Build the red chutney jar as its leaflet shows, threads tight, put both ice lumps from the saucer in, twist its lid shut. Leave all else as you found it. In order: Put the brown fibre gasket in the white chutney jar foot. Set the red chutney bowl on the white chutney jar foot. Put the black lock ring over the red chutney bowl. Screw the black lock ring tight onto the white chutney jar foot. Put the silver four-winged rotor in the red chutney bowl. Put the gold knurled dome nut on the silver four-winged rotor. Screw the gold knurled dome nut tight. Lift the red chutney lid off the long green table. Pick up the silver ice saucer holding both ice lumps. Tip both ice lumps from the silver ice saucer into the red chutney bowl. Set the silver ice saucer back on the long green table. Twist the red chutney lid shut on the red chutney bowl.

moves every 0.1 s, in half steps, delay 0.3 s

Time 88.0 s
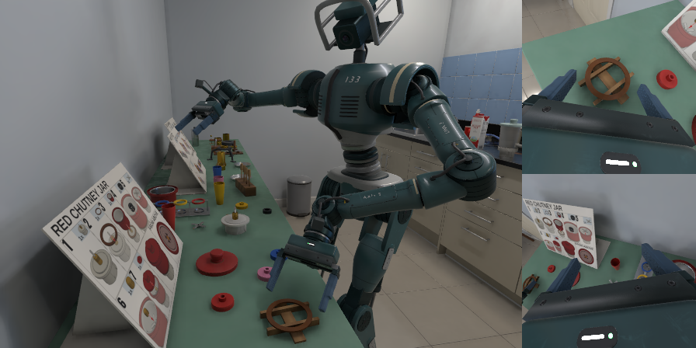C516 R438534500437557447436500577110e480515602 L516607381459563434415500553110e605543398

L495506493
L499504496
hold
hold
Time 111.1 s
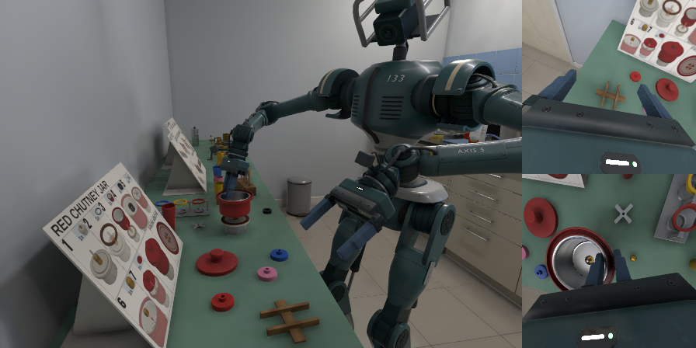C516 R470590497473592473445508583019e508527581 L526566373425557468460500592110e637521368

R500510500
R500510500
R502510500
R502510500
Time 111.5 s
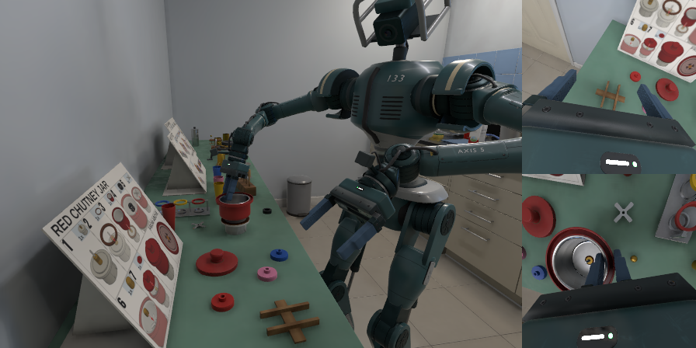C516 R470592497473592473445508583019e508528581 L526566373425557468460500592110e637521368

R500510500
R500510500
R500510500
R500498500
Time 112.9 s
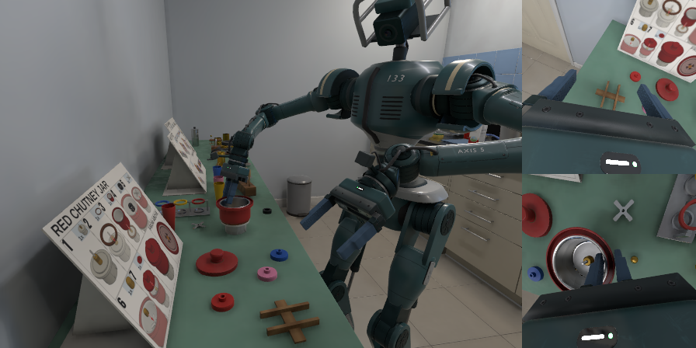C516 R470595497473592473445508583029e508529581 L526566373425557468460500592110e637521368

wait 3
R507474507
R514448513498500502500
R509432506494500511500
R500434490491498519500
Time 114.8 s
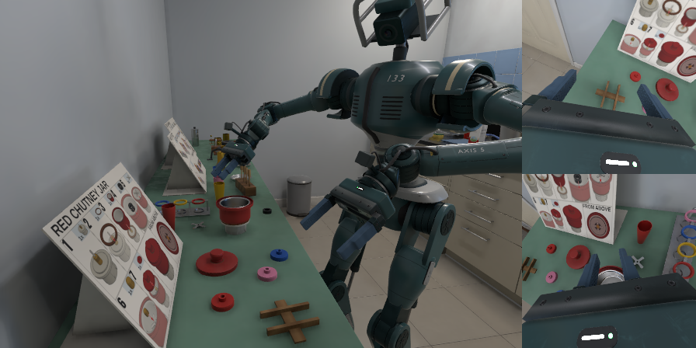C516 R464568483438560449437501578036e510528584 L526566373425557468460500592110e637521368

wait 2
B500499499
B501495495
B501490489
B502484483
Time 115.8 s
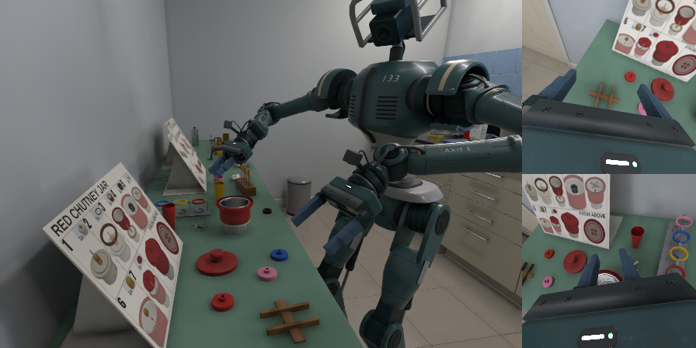C516 R460566491434557451440500580036e510529593 L518566381424557471464500593110e627521372

B503466465
B503464463
B503463462
B503463462
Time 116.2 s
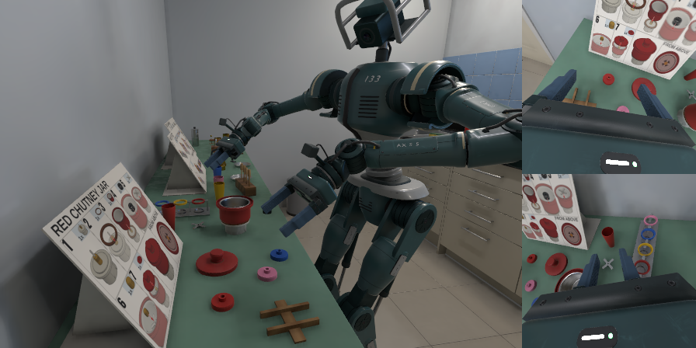C516 R453566512431557456446500584036e511529608 L502567397422557477471500596110e612521379

B504465463
B503467465
B503469468
B503472472
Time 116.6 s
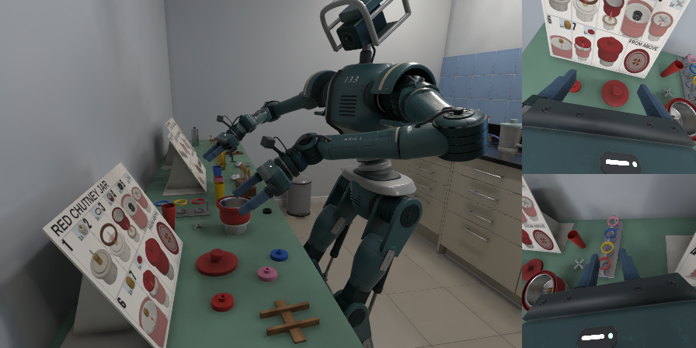C516 R446566543426557464456500590036e515529632 L482566424419558486482500598110e590522393

B503476475
B502481480
B501486485
B501491491
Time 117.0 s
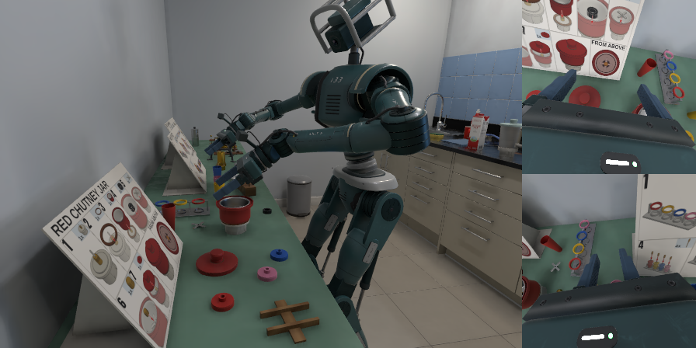C516 R443566570423557471465500594036e520529652 L467566448418557493492500600110e571521407

hold
hold
hold
hold
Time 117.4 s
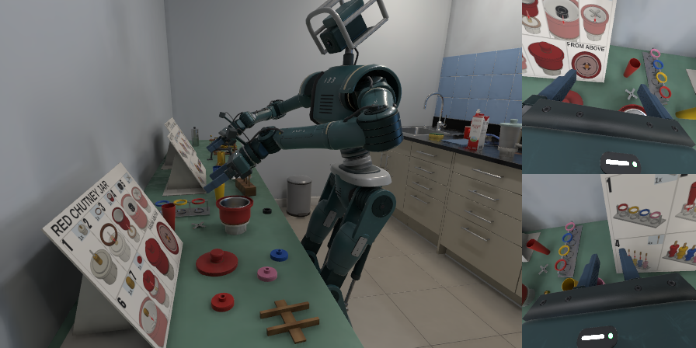C516 R443566584422557475470500595036e523529661 L461566460418557497497500600110e563521414

hold
L514500523501498492460
L533498546503494482460
L546496565504492476460
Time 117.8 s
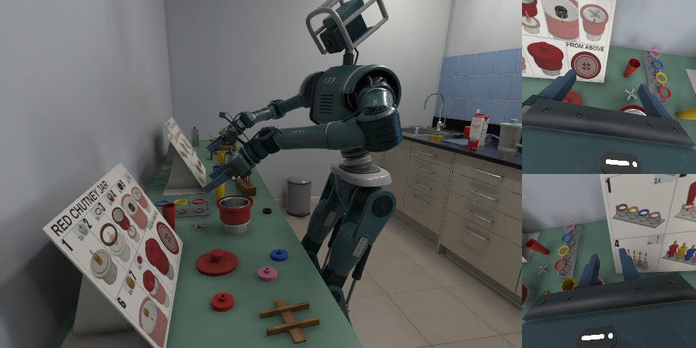C516 R443566583422557475470500595036e523529661 L461566460418557497497500600110e563521414

L552498574505490472460
L557498581505490468467
L559500583506488467500
L560502586506488467500
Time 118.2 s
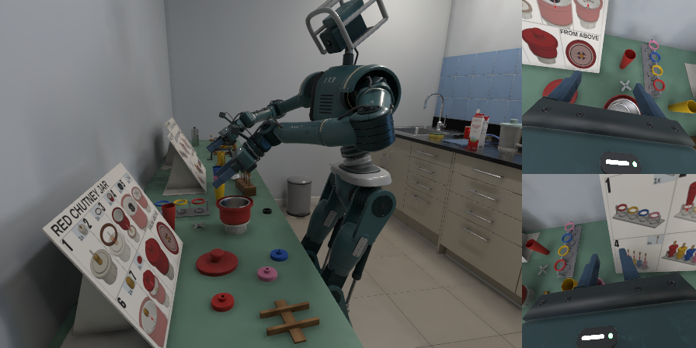C516 R443566583422557475470500595036e523529661 L467566468425566496493498600089e559522416

L560506586506488467500
L557518581508490467500
L554534574508490467500
L551552570506488467500
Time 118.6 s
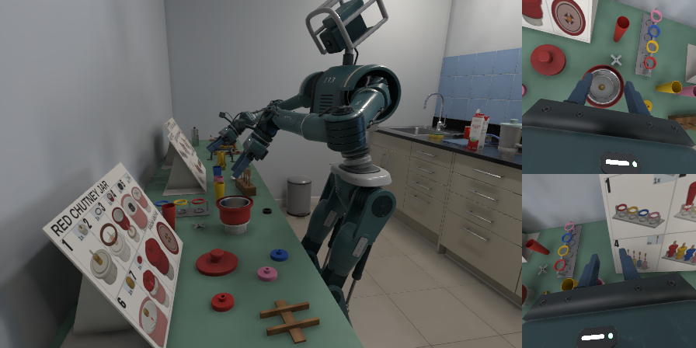C516 R443566583422557475470500595036e523529661 L481566489445584494483496599056e541524426

L549566567506490467500
L544576560505490468500
L542580552507490471500
L535574547506492475500
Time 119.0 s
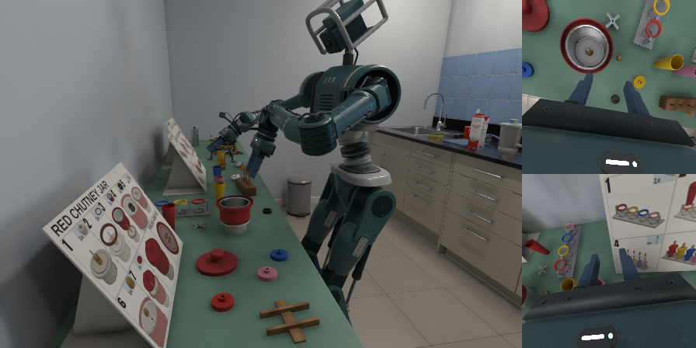C516 R443566583422557475470500595036e523529661 L492575505468595495474496597056e530531438

L532564540506494479500
L525550533503494482500
L520540526502496486500
L515530519504496490500
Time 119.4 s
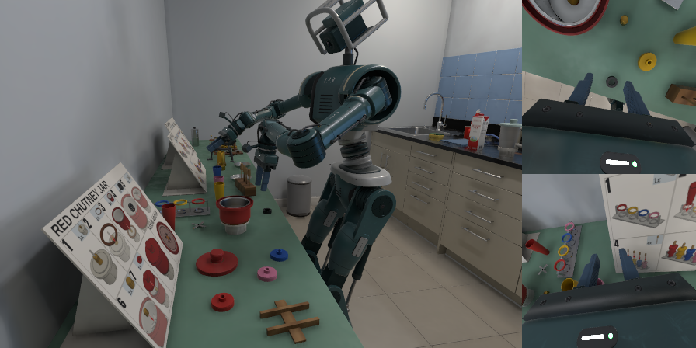C516 R443566583422557475470500595036e523529661 L501591516488599498467498594056e529541446

L510522514503496492500
L505512509
L503506505500500498500
L502502502
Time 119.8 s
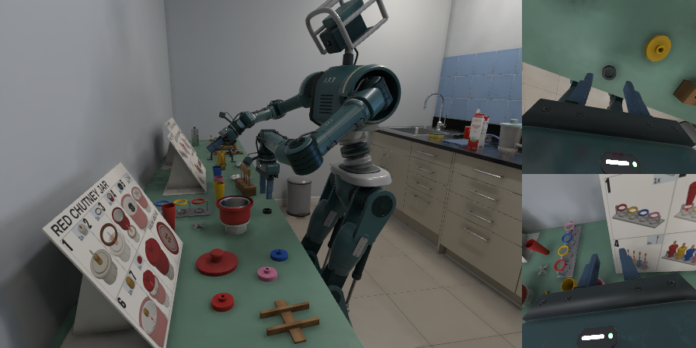C516 R443566583422557475470500595036e523529661 L505599521498600500464500593056e529545450

hold
hold
hold
L502524498
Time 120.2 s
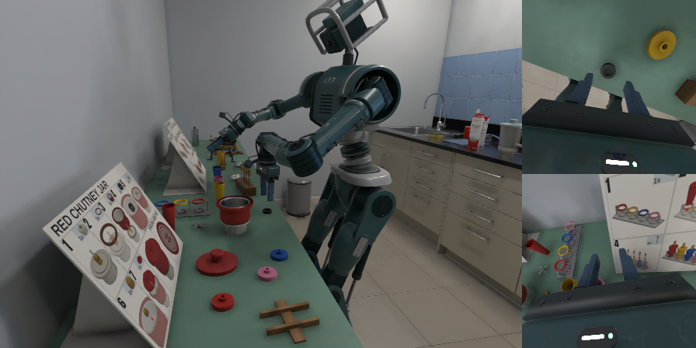C516 R443566583422557475470500595036e523529661 L505601522500600500463500593056e529546451

L504548499
L504554499
L500542500
L500530500
L500520500
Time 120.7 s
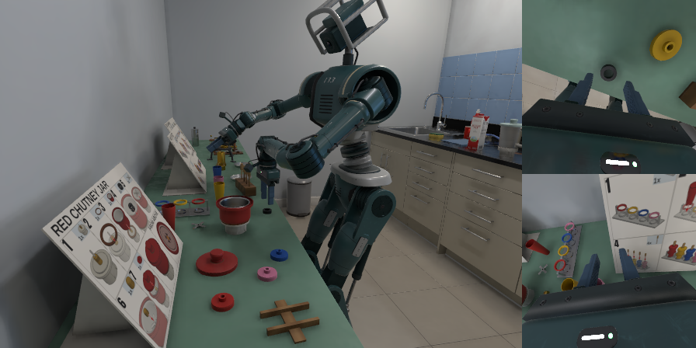C516 R443566583422557475470500595036e523529661 L506607522500600500463500593056e530549451

L500512500
L500506500
L500502500
hold
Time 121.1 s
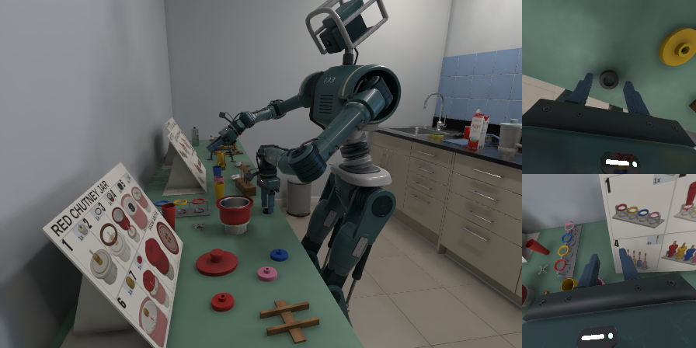C516 R443566583422557475470500595036e523529661 L506613522500600500463500593056e531550452

hold
L500504500500500498464
L498508498
hold
hold
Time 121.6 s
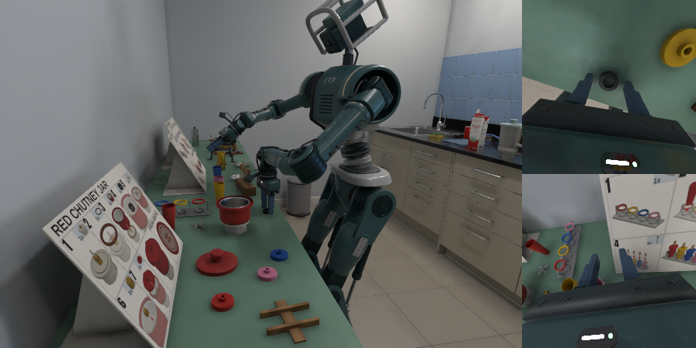C516 R443566583422557475470500595036e523529661 L506614522500600500463500593054e532550452

L500500500
hold
hold
R512498476498494502540 L500474500
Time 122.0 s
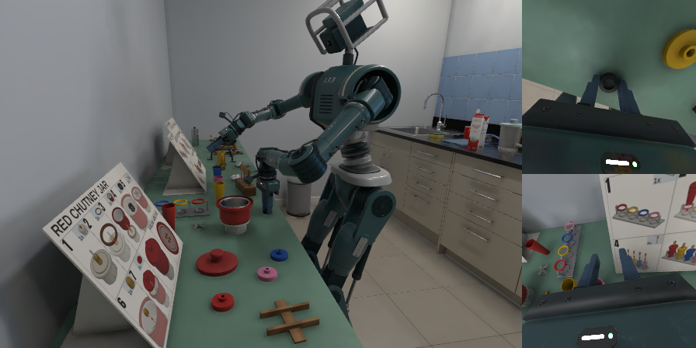C516 R443566583422557475470500595036e523529661 L506615522501600500463500593033e532551452

R527496450497488506540 L498444498
R537494427495484507540 L493424491500504500500
R541492416495480507540 L485416481500510500500
R546492411495478507540 L470422462500518500500
R549494407492478509540 L457430446498524500500
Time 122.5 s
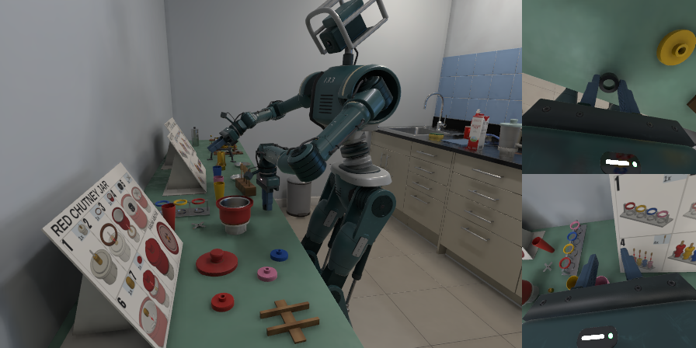C516 R446566576422555470464501593050e522532659 L505607521500600500464500593033e530547450

R549494407492478509538 L452436439498528500500
R549492407492478509500 L448436436500530500500
R549492407492478509500 L448436436500532500500
R551492405494478509500 L448438436498532500500
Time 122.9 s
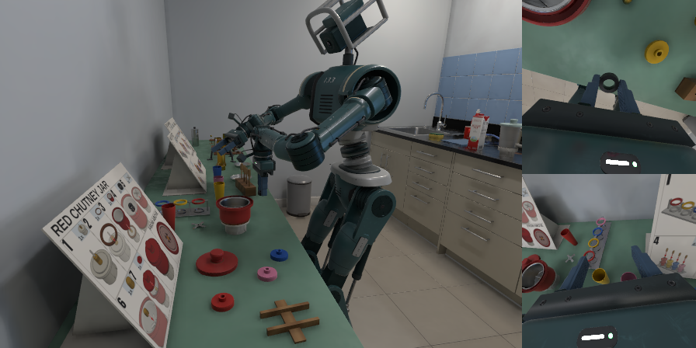C516 R455564559425549457452503587081e519537654 L500592514500600500475500597033e528539445

R551490407494478509500 L448442434498532500500
R551492407492478509500 L448450434500530500500
R549496407492478509500 L451474441500528500500
R548504409492478509500 L458500448500526502500
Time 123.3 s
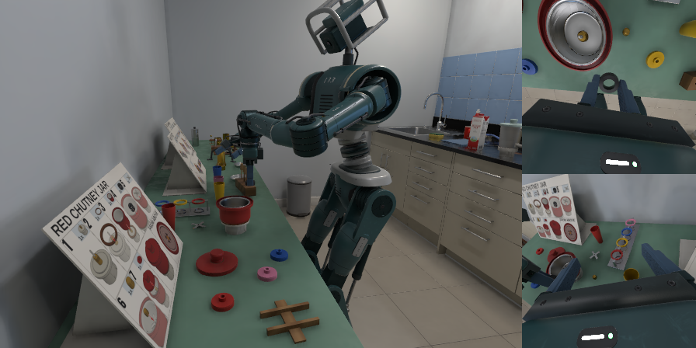C516 R467563536431541441436503577110e513546641 L487577499500600500501500600033e530526436

R545522416495478507500 L472524465500518502500
R544544424495480507500 L485536481500508500500
R533566441495486505500 L492536490500504500500
R524584457495490503500 L495528495500504502500
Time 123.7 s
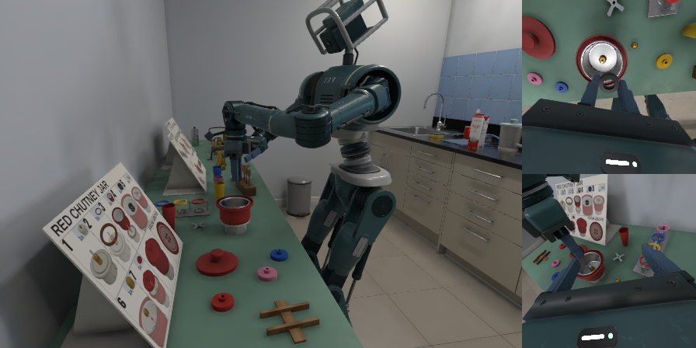C516 R476562519438534430426502567110e511552631 L479572488500600500519500598033e531523434

R517592472498492502500 L497516495
R512594480498494502500 L498508498
R509588483
R508576487500498502500
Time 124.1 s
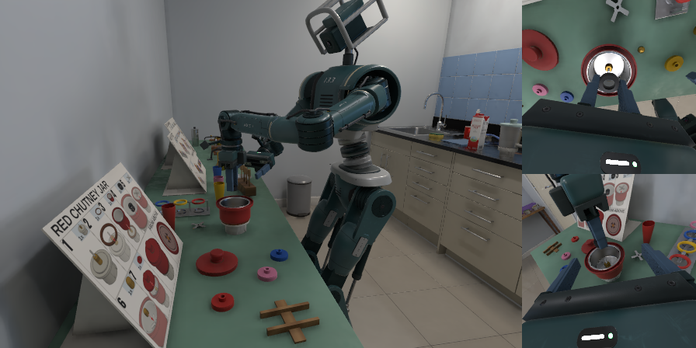C516 R483576505445530422418501558110e515561622 L476579484500600500524500597033e532526434

R506560491500498502500
R503546492500498500500
R503534494500498500500
R503526494
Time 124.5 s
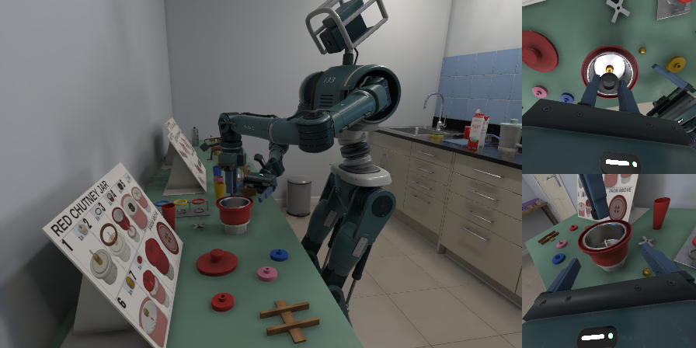C516 R486595501447528420416500555110e525569618 L476580484499600500525500597033e532526434

R500516498
R500506498
hold
hold
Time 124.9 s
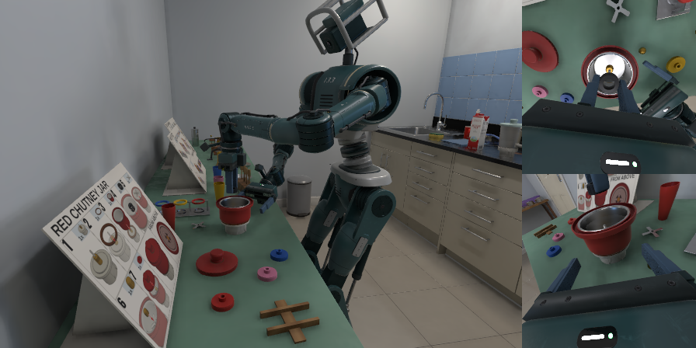C516 R487603500448528419416500554110e529573616 L476580484499600500524500597033e532526434

R500500500
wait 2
R487510481 L500500500500484498500
R474520463 L500500500500464498500
R467522454 L500500500500436500500e500500500
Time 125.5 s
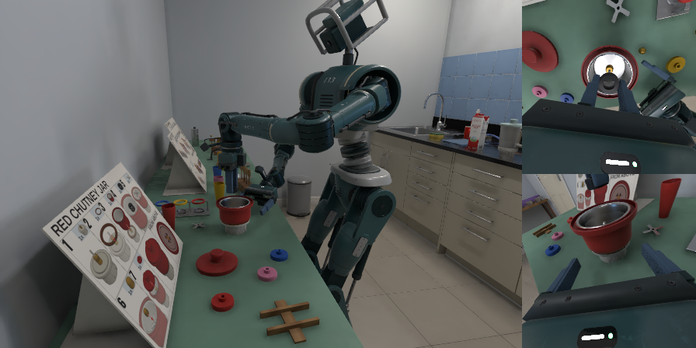C516 R487604500448528419416500554110e530573615 L476580484499600500524500597033e532526434

R469518456 L500500500500414500500
R474514461 L500500500500404500500
R479512468 L500500500500404500500
R484508475500500500500 L500500500500404500500
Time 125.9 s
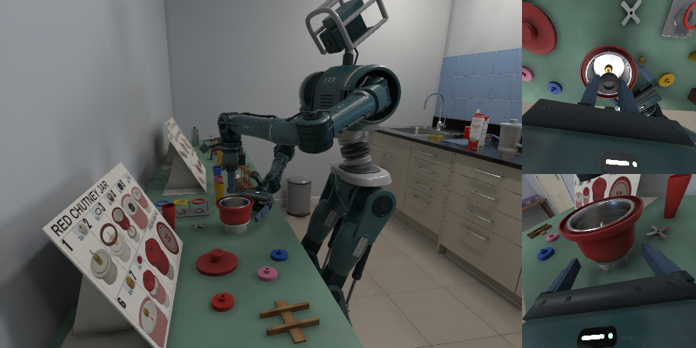C516 R481607492448528419416500554110e529574608 L476580484500600500490500599033e532526434

R489506482 L502500500500404500500
R493504491 L500500500500404500500
L500500500500402500500
L500500500500402500500e500504502
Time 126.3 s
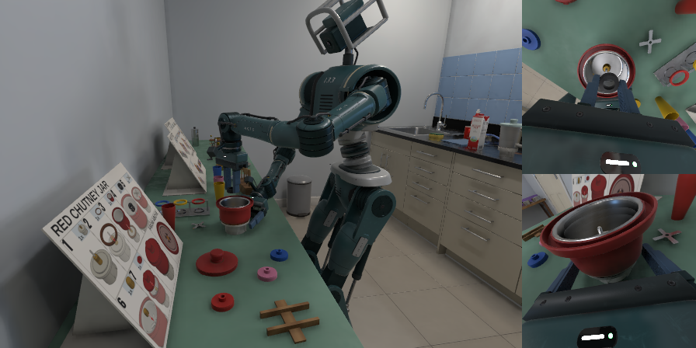C516 R477610485448528419416500554110e529575598 L476580484500600500426500568033e532529434

L500500500500402500500
L500500500500404500500
L500500500500404500500
L500500500500402500500
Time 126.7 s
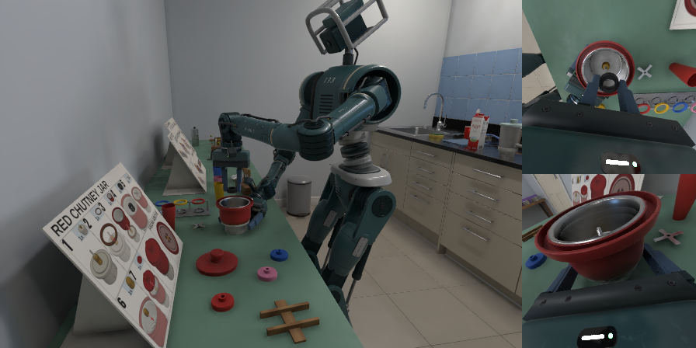C516 R477610485448528419416500554110e529575597 L476580484500600500400500493033e533531435

L498500500500404500500
L500500502502410500500
L500500500500418500500
L500500500500446500500
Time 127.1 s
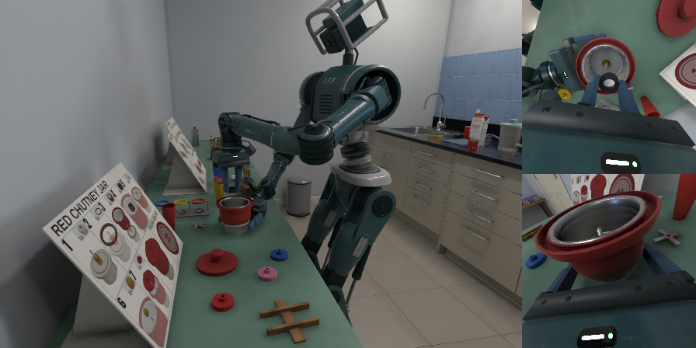C516 R477610485448528419416500554110e529575597 L476580484500600500430500429033e533535436

L500500500500474500500
L500500500500490500500
L500500500500496500500
hold
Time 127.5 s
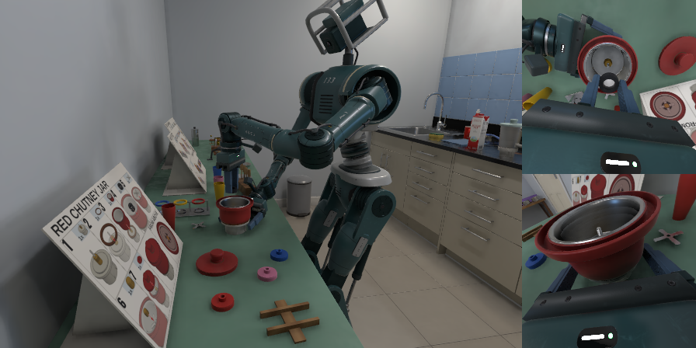C516 R477610485448528419416500554110e529575597 L476580484500600500464500407033e534537437

hold
R500500500500500500470
hold
hold
hold
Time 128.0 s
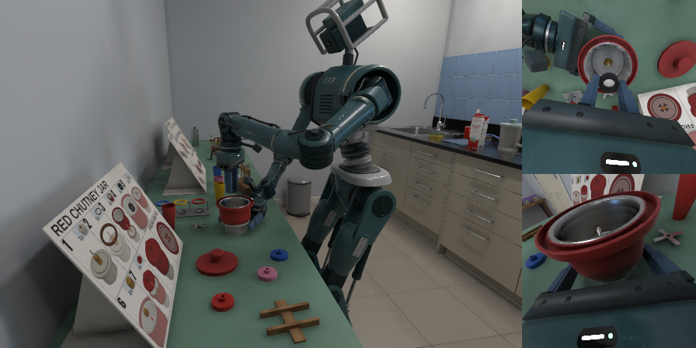C516 R477610485448528419416500554110e529575597 L476580484500600500467500406033e534537437

hold
hold
hold
hold
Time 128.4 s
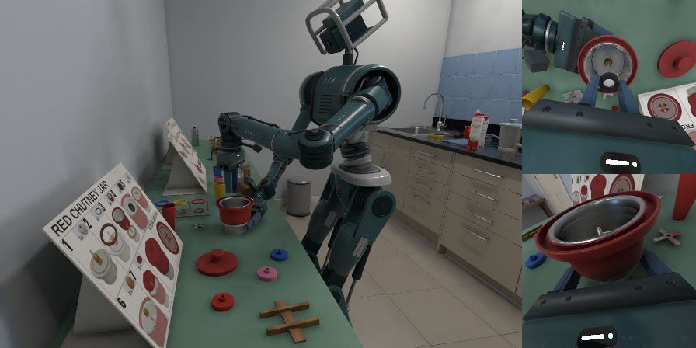C516 R477610485448528419416500554094e529575597 L476580484500600500467500406033e534537437

L508522501
L514542502
L512554500
L506550499
L504544501e508510499
L502532502
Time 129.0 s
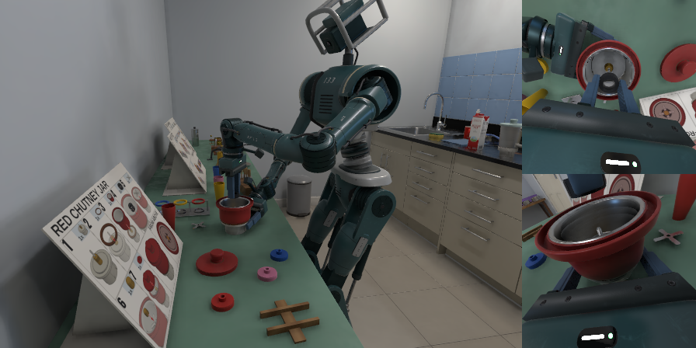C516 R477610485448528419416500554094e529575597 L478587484500600500467500406033e536540437

L498524500
L500520500
L500512500
hold
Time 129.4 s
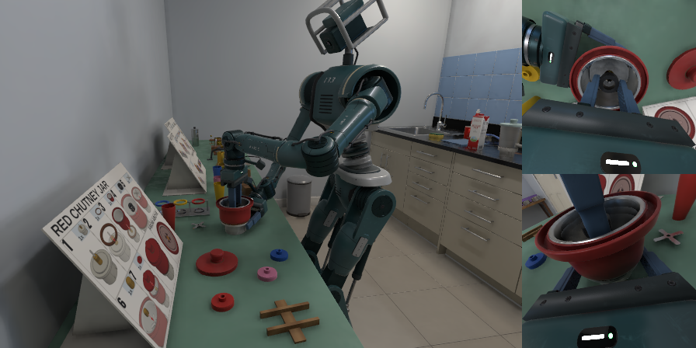C516 R477610485448528419416500554094e529575597 L478595484500600500467500406033e537542438

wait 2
L500500500
L500504500
L500510500
L500512500502500500500
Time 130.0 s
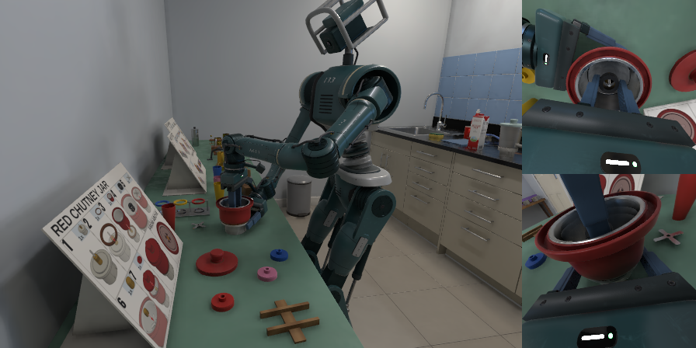C516 R477610485448528419416500554094e529575597 L478597484500600500467500406033e537543438

L500510500
L500508500
L500510500
L502512500
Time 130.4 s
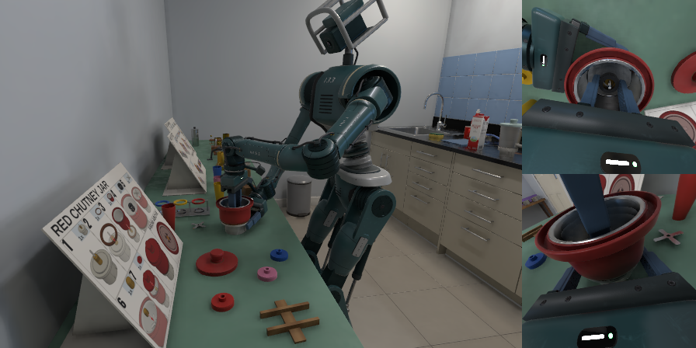C516 R477610485448528419416500554094e529575597 L478599484500600501467501406033e538543438

L502508500
R500500500
hold
hold
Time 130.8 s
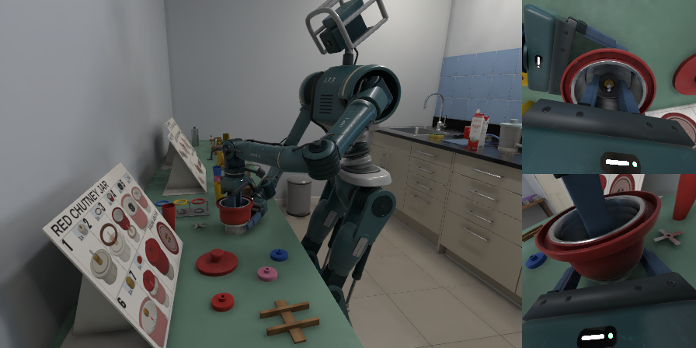C516 R477610485448528419416500554094e529575597 L478600484499600500467500406033e538544438

L502504502500508498500
L502504502500524498500
L502502502500550500500
L502502502500576500500
L502502502500592498500
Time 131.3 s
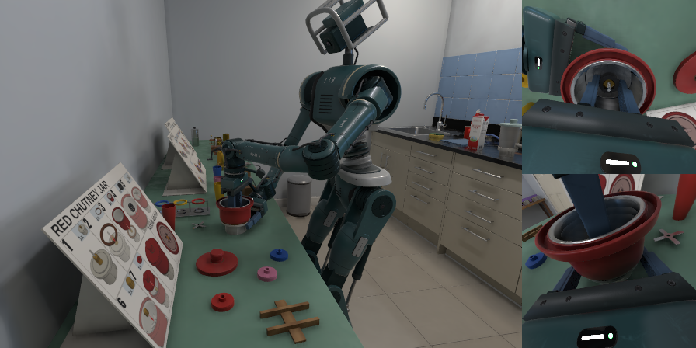C516 R477610485448528419416500554094e529575597 L478600484500600500460500408033e538544438

L502504500500598500500
L502504500500598500500
L502504500500596500500
L502502500500598500500
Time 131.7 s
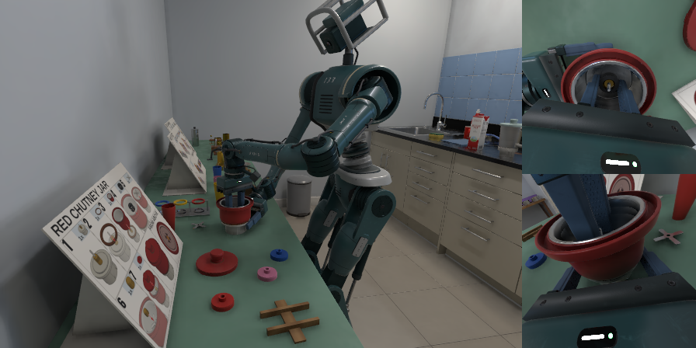C516 R477610485448528419416500554094e529575597 L478600484500600500414500449033e537541437

L502504500500598500500
L502504502500598500500
L502504500500598500500
L502504500500598500500
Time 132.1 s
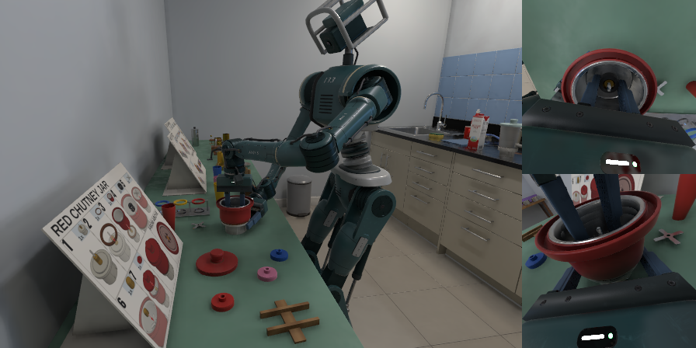C516 R477610485448528419416500554094e529575597 L478600484500600501402500518033e536538436

L502504500500596500500
L502504500500596502500
L502504500500598502500
L502504500500598500500
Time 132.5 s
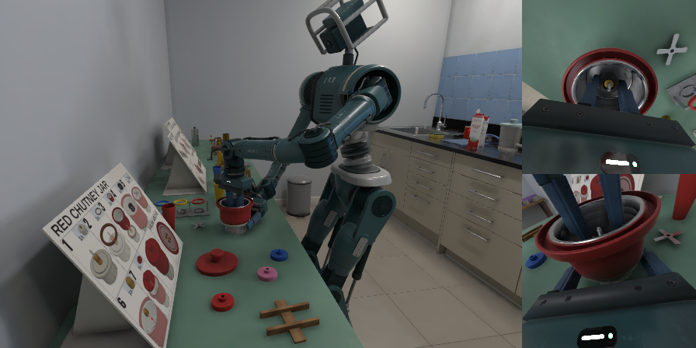C516 R477610485448528419416500554094e529575597 L478600484500600500438500579033e534535436

L502504500500592500500
L502502500500568500500
L502504500500544500500
L502504500500534500500
